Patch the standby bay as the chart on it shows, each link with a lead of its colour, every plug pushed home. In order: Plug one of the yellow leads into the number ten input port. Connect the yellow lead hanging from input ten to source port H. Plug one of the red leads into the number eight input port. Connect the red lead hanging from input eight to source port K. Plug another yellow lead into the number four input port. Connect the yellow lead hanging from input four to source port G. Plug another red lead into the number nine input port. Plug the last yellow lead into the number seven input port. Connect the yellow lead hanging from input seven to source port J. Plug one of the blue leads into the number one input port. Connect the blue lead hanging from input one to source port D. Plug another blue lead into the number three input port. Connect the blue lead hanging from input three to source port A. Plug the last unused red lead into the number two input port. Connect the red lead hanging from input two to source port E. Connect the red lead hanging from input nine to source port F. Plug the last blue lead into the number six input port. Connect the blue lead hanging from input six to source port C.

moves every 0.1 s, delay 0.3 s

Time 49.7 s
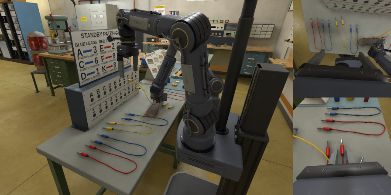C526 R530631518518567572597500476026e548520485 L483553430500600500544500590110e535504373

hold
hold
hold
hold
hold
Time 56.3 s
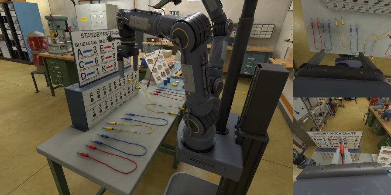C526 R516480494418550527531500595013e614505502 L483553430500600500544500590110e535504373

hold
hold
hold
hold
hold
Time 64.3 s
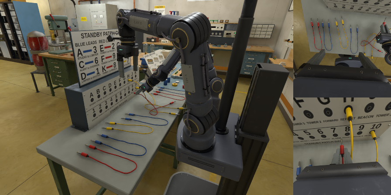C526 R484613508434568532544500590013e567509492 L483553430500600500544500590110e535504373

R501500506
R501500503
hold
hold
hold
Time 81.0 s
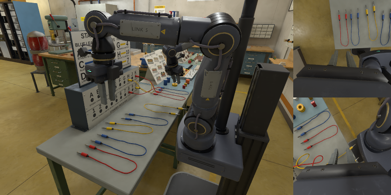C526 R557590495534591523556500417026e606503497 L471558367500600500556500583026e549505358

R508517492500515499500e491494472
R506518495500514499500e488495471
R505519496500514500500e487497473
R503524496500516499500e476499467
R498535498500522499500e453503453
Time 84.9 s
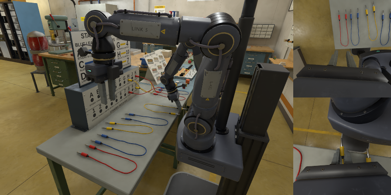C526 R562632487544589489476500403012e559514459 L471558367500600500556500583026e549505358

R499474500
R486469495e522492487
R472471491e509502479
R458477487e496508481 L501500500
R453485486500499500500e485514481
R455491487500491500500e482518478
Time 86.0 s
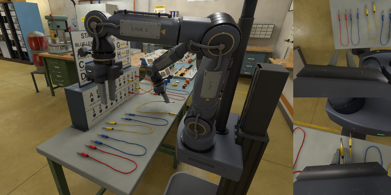C526 R534615480545589497495500400012e560518445 L471558367500600500556500583026e549505358

R476498497500470500500
R476498497500469501500
R476498496500469501500
R477498496500470500500
R477498496500470500500
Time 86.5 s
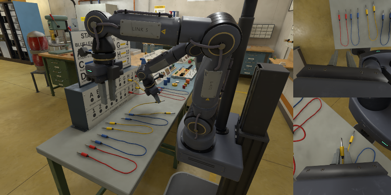C526 R520614478540589522549500413012e560520441 L472558367500600500556500583026e549505358

R477498496500470501500
R477498496500470501500
R477498496500469501500
R477498496500470501500
R477498495500470500500
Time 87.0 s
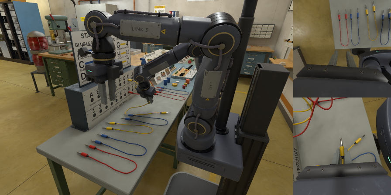C526 R507613475521589540588500453012e561520440 L472558367500600500556500583026e549505358

R477498495500470500500
R476498494500470501500
R476498494500470501500
R475499494500469500500
R474499493500469500500
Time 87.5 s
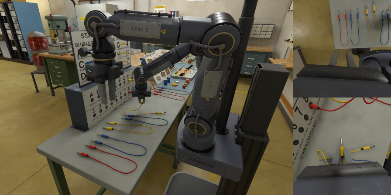C526 R494612472497589545600500507012e562518443 L472558367500600500556500583026e549505358

R474498492500470501500
R473498492500470501500
R472500493500470500500
R471500493499471500500
R471501494499473501500
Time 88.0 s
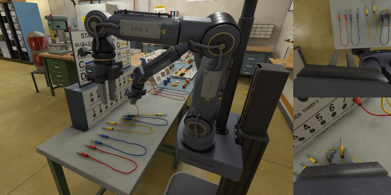C526 R479612468473589536580500560012e560516451 L472558367500600500556500583026e549505358

R475504499500480501500
R481507503500489501500
R488506504500495500500
R493504503
R497501502
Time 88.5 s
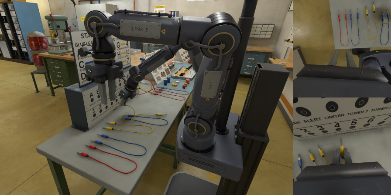C526 R464614466459589521546500589012e552518462 L472558367500600500556500583026e549505358

R500501502
hold
R501500501
hold
hold
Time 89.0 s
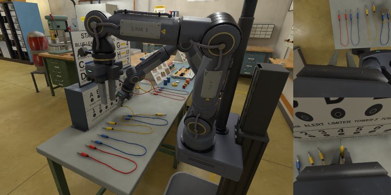C526 R461616467459589520543500590012e550520463 L472558367500600500556500583026e549505358

hold
hold
R501499501
hold
hold
R502499501
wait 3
R497500503
R493500505
R489500507
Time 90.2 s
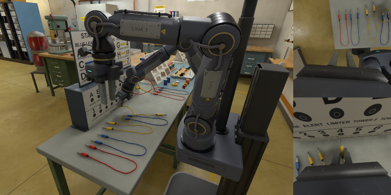C526 R461616468459589520543500590012e550520463 L472558367500600500556500583026e549505358

R488499507
R487499507
R486499508
R485499509500501501500
R485498509
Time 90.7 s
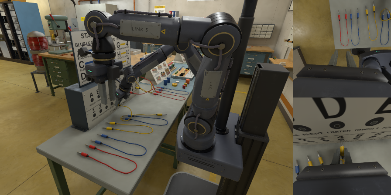C526 R456616470459589519543500590012e546523466 L472558367500600500556500583026e549505358

R488499508
R493499505
hold
hold
R498498502
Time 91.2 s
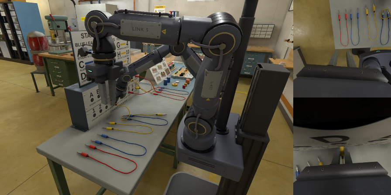C526 R451616472461590519544500590012e542526467 L472558367500600500556500583026e549505358

R502498501
R502498500
R502498500500500501514
hold
hold
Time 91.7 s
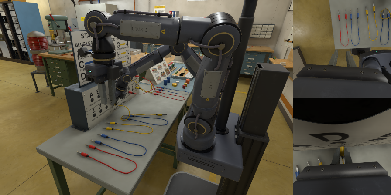C526 R451616472459589520544500590012e543525467 L471558367500600500556500583026e549505358

hold
hold
hold
hold
hold
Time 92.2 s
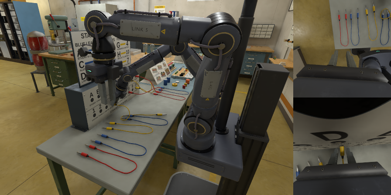C526 R451616472459589520544500590026e543525467 L472558367500600500556500583026e549505358

R507490498500502500500
R514480496500505500500
R522477496499514500500
R528481497499524499500
R531488499499530498500
R534495500499531498500
R534499501498531498500 L501499501
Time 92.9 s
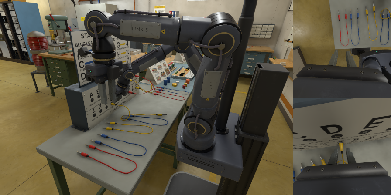C526 R458609471463589524557501582026e550520461 L472558367500600500556500583026e549505358

R532500501498531499500
R531502501498531499500
R532502501498531499500
R531503501498531499500
R529503500498530499500
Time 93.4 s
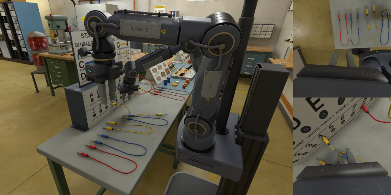C526 R475607471483591537592501538026e555519451 L472558367500600500556500583026e549505358

R528503500498530500500
R529503500497531500500
R529504499497531500500
R528504499498531501500
R528504499498530501500
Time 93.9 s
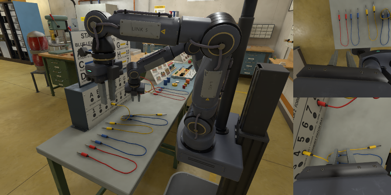C526 R490609470506593536598501481026e557519446 L471558367500600500556500583026e549505358

R529505498498531501500
R529505499498531501500
R529505498498531502500
R529506498499530502500
R530507498499530502500
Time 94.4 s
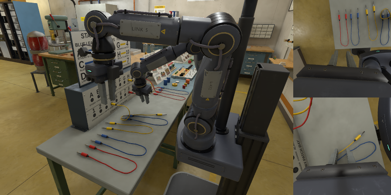C526 R505612469522594524572501430026e560518445 L472558367500600500556500583026e549505358

R531509498499530502500
R529511499499527502500
R521512499499522501500
R511512499499515501500
R504511500500508500500
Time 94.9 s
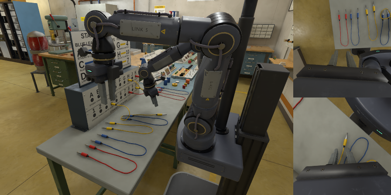C526 R521616468528596507523501403026e567515444 L472558367500600500556500583026e549505358

R502509501500504500500
R501505500
R502502500
R501501500
hold
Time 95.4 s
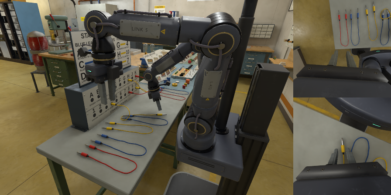C526 R525622468528596501502500400026e565516444 L471558367500600500556500583026e549505358

hold
hold
R501506501
R501512500
R502516500
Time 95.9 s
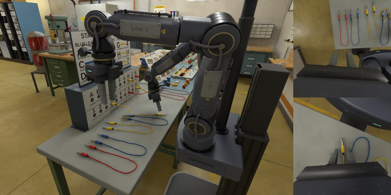C526 R525622467528596501503500400026e564516444 L472558367500600500556500583026e549505358

R502516500500499500500
R502515500
R501512499
R501508500
hold
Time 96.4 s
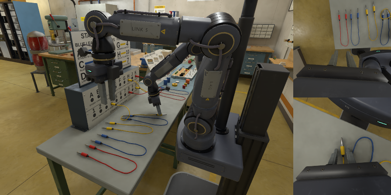C526 R525630467528596501503500400026e560520443 L471558367500600500556500583026e549505358

R501499500500500501500
R501499500500500501474
hold
hold
hold
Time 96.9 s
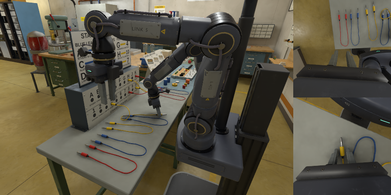C526 R525632467527596501503500400026e559521442 L472558367500600500556500583026e549505358

hold
hold
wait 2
R501488501500498500500
R501475501500494500500
R498468504500484500500
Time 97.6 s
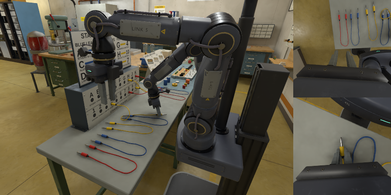C526 R525632467527596501503500400013e559521442 L472558367500600500556500583026e549505358

R495468508500475500500
R490469512500470500500
R487472514500469500500
R486476516501469500500
R486479516501469500500
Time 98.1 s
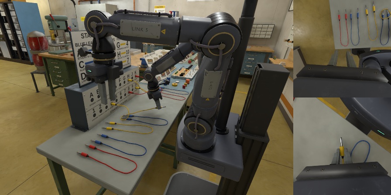C526 R522617470525596510536500407013e567514446 L472558367500600500556500583026e549505358

R486480515500469500500
R485481515500469500500
R485482515500469500500
R485482515500469500500
R486482514500469500500
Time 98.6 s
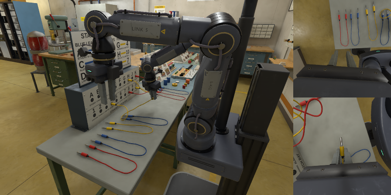C526 R513606478516596522582500442013e571509454 L472558367500600500556500583026e549505358

R485482514500468501500
R484483514500469501500
R484483514500469500500
R484484514500469500500
R483484514500469500500
